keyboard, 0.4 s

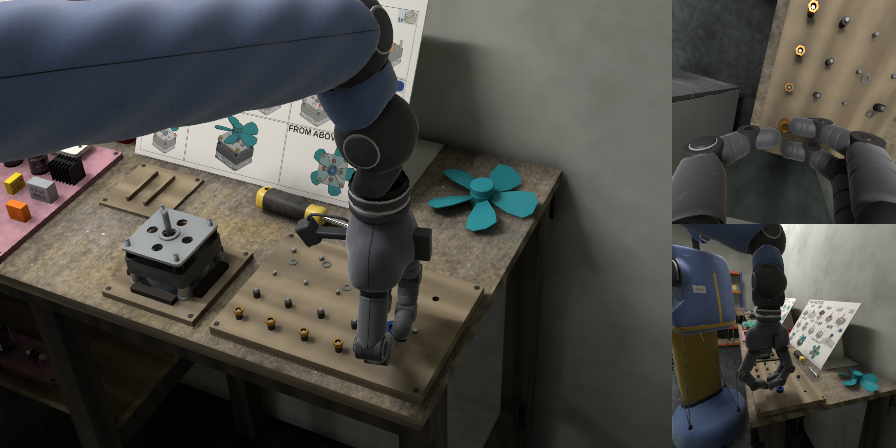R 0 734 732, -1 100 -1, 26 1 97, 3, tips 0 -15 159, 15 15 161, -15 6 159. Camera 766, -5 62 79, 100 7 0

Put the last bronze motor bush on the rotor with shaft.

> a56 r36 w39 x3
